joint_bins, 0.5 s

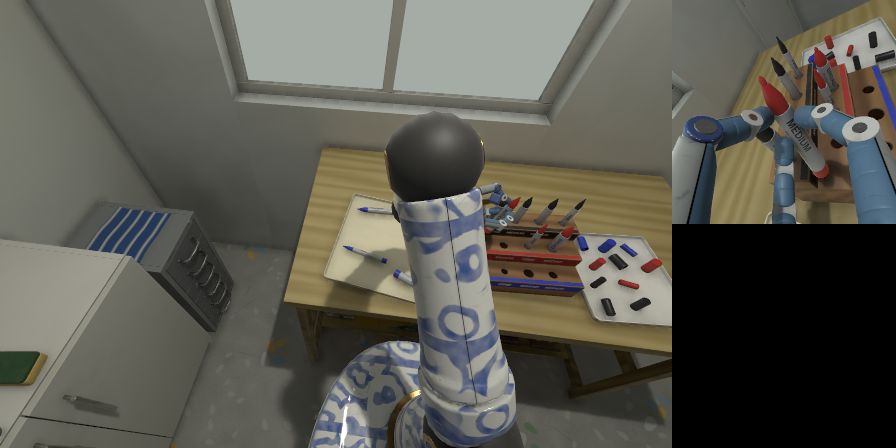R joints -28 37 -22 121 -87 61 -55, 527 -164 209, 33 -91 -25, -54 4 -84, 22, tips 0 -18 146, 16 9 146, -17 10 145. Torso joints 533. Base. Camera 14 161 750, 61 8 -79, 13 -99 0

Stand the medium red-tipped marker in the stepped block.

129 177 116 136 93 153 190 13 128 128 128 128 128 128 128 128 128 128 128 128 128
